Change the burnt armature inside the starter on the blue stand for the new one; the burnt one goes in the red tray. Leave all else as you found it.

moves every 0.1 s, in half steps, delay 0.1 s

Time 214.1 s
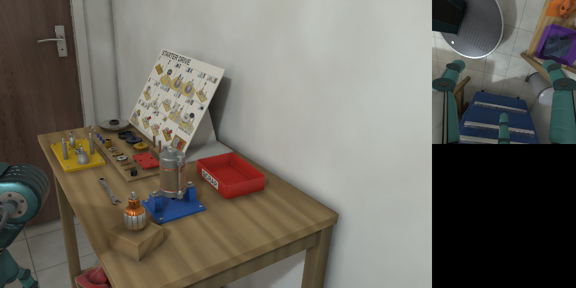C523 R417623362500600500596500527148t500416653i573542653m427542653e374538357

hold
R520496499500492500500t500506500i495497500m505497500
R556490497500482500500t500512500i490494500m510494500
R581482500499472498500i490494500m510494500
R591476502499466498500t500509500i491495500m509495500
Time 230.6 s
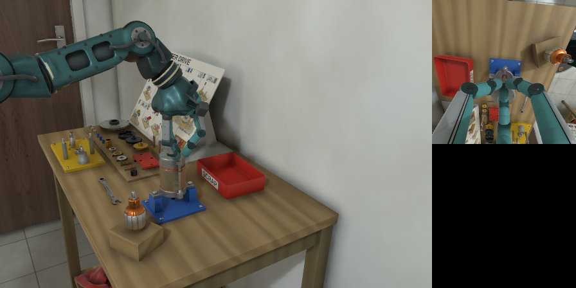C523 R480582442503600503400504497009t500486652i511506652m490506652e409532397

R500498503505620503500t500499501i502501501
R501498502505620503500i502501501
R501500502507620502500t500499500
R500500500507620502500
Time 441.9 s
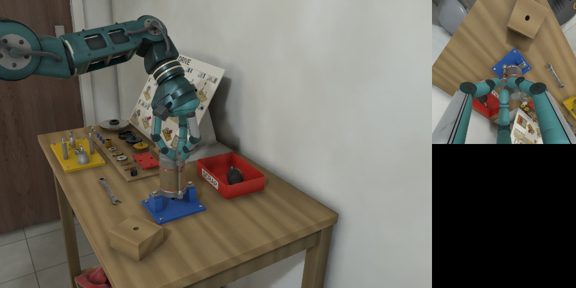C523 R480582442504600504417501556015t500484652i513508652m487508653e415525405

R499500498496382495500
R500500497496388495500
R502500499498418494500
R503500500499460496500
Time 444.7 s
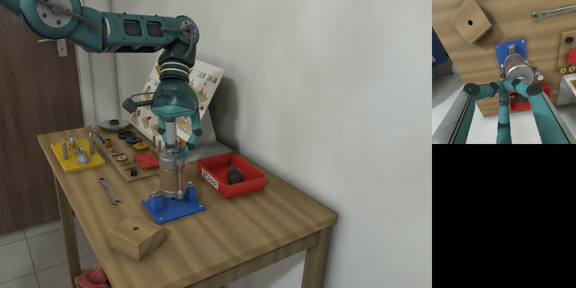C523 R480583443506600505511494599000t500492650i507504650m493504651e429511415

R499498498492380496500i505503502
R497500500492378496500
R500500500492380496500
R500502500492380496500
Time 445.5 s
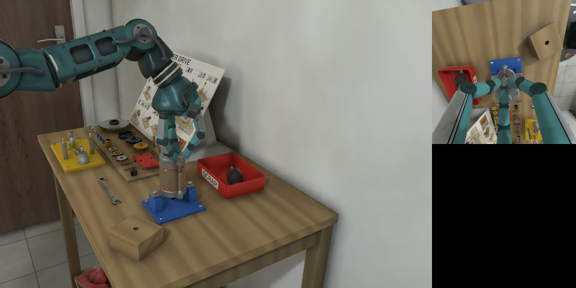C523 R480583443503600502400503498015t500484652i514508653m487508652e410530398

R502500499499452496500
hold
hold
hold
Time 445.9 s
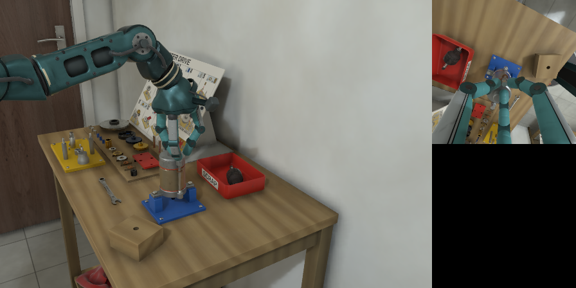C523 R480582443505600503410505457015t500484652i514508653m487508652e409532394

hold
R500500497
hold
hold
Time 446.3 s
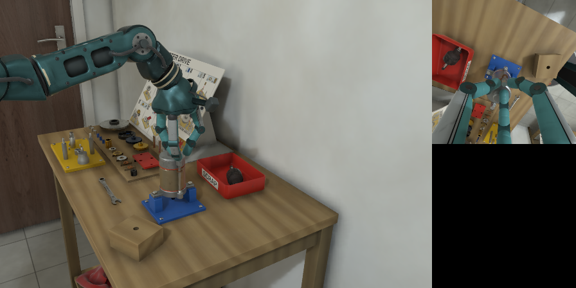C523 R480582442504600503410505458015t500484652i514508653m487508652e409532394

R500502500
hold
hold
R496470498t500498500i502501500m498501500
R487442498502502499500t500497500m497502500
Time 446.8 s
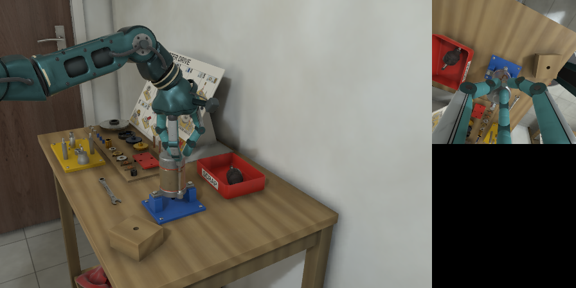C523 R480583442504600503410505458015t500484652i514508653m487508652e409532394

R462434495506504495500t500492500i507504500m493504500
R435444492511508491500t500487500i511506500m489506500
R425452492512508490500t500484500i515509500m485508500
R430458491511508491500t500482500i516509500m484509500
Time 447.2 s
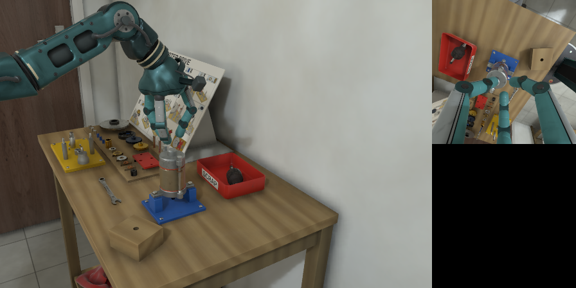C523 R473571441508599507409510461029t500477652i519511652m481511652e403535391

R445468494509508492500t500482500i517510500m483510500
R463478497506506495500t500482500i517510500m483510500
R482490500t500487500i513508500m487507500
R496496501500500500500
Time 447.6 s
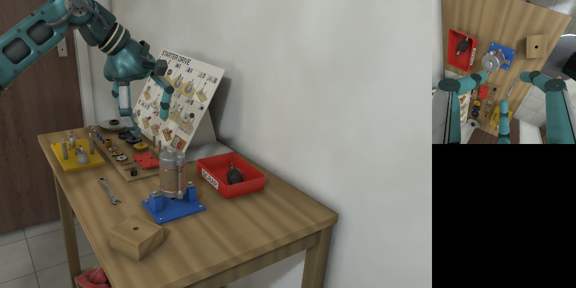C523 R461563440516598513408519467078t500452653i541523653m459523653e392538385

R500500500
hold
R498500501
hold
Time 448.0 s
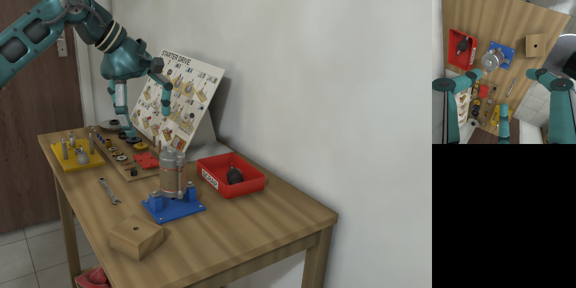C523 R460563440516598513408519467089t500447653i546527653m454526652e392538385

hold
R502500499
hold
hold
hold
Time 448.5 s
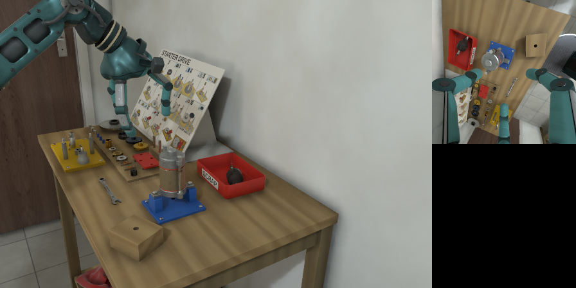C523 R460563440515598513408519467089t500447653i546527653m454526652e393538385

hold
hold
hold
hold
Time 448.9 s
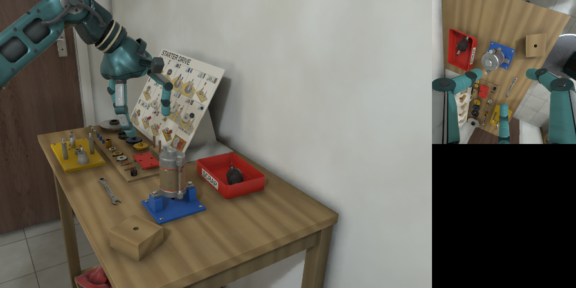C523 R460563440515598513408519467089t500447653i546527653m454526652e393538385

hold
hold
hold
hold
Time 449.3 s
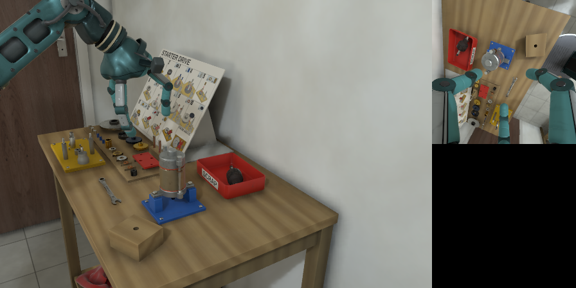C523 R460563440515598513408519467089t500447653i546527653m454526652e393538385

done
